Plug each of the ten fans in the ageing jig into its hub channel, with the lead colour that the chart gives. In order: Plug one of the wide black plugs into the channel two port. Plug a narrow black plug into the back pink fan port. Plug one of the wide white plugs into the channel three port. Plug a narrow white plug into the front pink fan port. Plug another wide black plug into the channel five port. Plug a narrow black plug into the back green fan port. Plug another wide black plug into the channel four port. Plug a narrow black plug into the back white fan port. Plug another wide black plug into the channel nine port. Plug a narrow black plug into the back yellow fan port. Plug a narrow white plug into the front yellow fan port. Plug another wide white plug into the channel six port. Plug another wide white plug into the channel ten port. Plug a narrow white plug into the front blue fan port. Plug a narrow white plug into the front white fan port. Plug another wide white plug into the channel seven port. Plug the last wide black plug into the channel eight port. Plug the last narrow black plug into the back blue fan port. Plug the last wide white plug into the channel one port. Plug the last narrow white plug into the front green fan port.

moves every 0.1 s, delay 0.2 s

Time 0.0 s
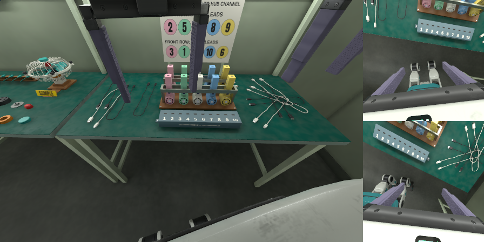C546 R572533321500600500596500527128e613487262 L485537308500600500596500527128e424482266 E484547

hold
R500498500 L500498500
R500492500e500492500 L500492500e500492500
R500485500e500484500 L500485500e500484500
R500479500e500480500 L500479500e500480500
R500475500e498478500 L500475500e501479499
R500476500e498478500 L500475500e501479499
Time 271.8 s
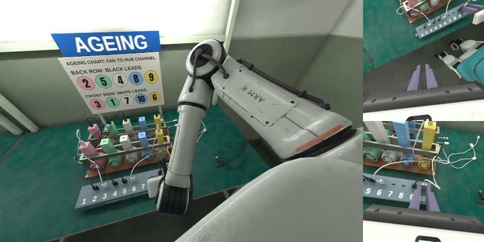C542 R481628314485580558597500524015e511522325 L400559250500600500600500495015e372520187 E469542

R501504498
R501501498
R501498498
hold
hold
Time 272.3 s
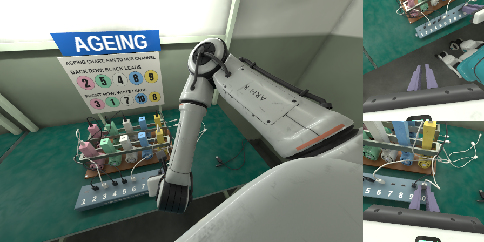C542 R482628313486581556597500524014e513522325 L400559250500600500600500495015e372520186 E469542

hold
R501499497
hold
hold
hold
R501501497
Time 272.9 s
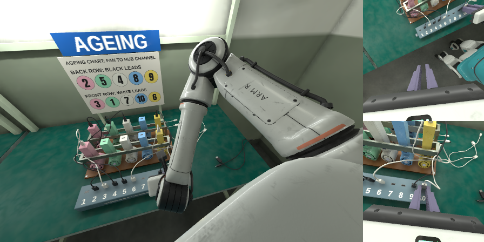C542 R482628313486582556597500524014e513521325 L400559250500600500600500495015e372520186 E469542

R501505497
R501509497
R501511497
R501512497
R501512497
hold
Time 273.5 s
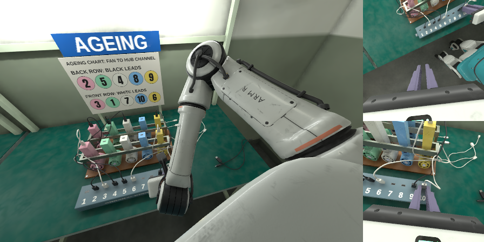C542 R481628314485580558597500524014e511523326 L400559250500600500600500495015e371520187 E469542

R501510497
R501508497
R501506497
R501503497
hold
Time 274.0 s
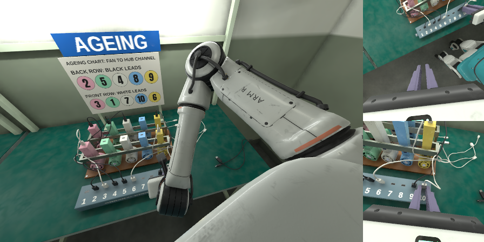C542 R481628313485580558597500524014e511523325 L400559250500600500600500495015e372520187 E469542

hold
hold
R501501498501500500500
R501500498504500501500
R501500498506500501500
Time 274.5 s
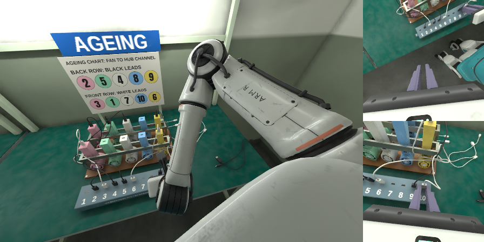C542 R482628313486581557597500524014e512522325 L400559250500600500600500495015e372520187 E469542

R501500498506500501500
R501502498
R501504498
R501506499
R501507499
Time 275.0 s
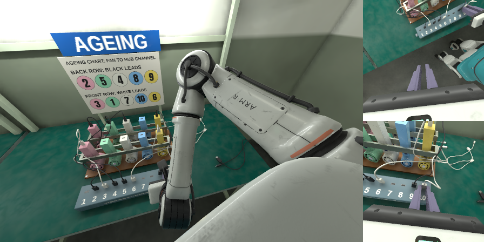C542 R482628313484574565597500524014e506527322 L400559250500600500600500495015e372520187 E469542

R501508499
R501507499
R501504499
R501502499
R501501499
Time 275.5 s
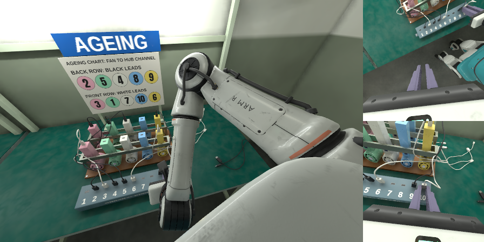C542 R482629313484574566597500524014e506528322 L400559250500600500600500495015e372520187 E469542

hold
hold
R501501499500500500510
R501501499500500500505
hold
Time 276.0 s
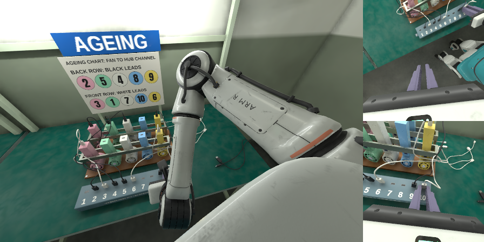C542 R482629313484575565597500524014e506527322 L400559250500600500600500495015e372520186 E469542

hold
hold
hold
hold
hold
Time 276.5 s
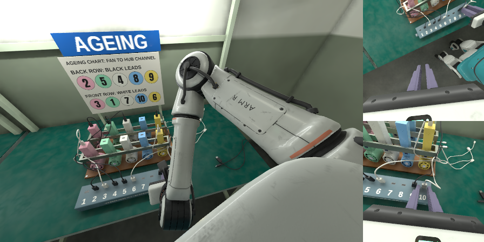C542 R482629313484574565597500524024e506527322 L400559250500600500600500495015e372520187 E469542

hold
hold
R500498501
R500494502
R500492502
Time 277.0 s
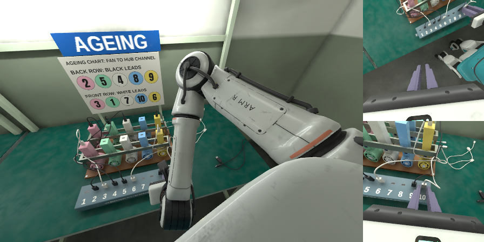C542 R482629313484574565597500524019e506527322 L400559250500600500600500495015e372520187 E469542

hold
hold
hold
R499500500500500500480
hold
hold
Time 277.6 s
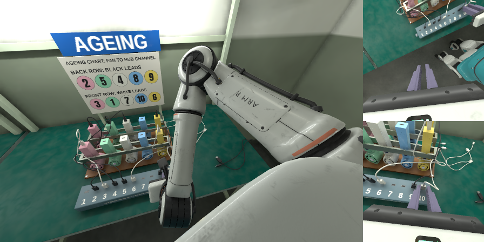C542 R482626313484575565597500524019e507525323 L400559250500600500600500495015e372520186 E469542

hold
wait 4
R501503500
R501507499
R501510499
R501512499
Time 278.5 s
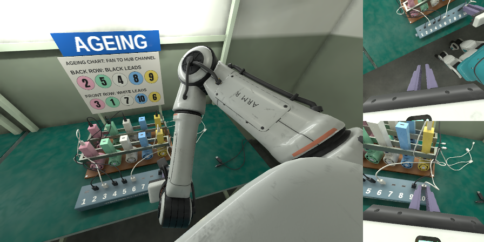C542 R482626313484574565597500524015e507525323 L400559250500600500600500495015e372520187 E469542

R501510499
hold
R501507500
R501503500
R501500500
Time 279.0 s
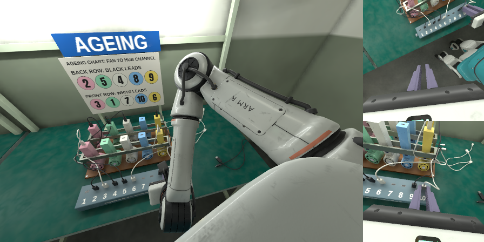C542 R482628313483572567597500524015e505527322 L400559250500600500600500495015e372520187 E469542

R501498499
hold
R501498499
hold
hold
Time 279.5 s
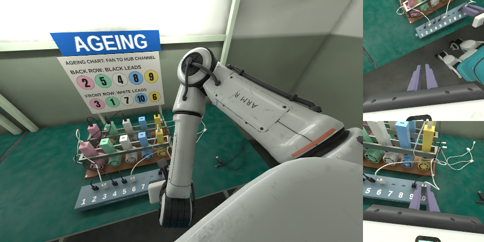C542 R482627313484575564597500524015e507525322 L400559250500600500600500495015e372520186 E469542

R501498499500500500513
hold
hold
hold
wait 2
R501498498
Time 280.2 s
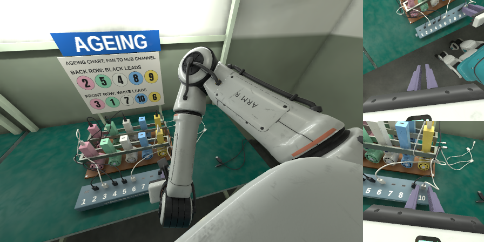C542 R482627313484575564597500524028e507525323 L400559250500600500600500495015e372520187 E469542

R502493495
R503486490500502499500
R504477485499505499500
R507471486496511500500
R512470490493520500500e515481504
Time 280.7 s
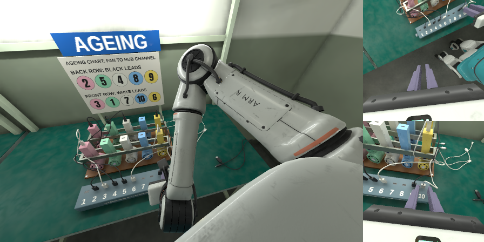C542 R483623310485575564597500523028e507524322 L400559250500600500600500495015e372520186 E469542

R517475496491529500500
R521482504488536501500
R525488510487540503500
R528492513487542505500
R529494515488542507500
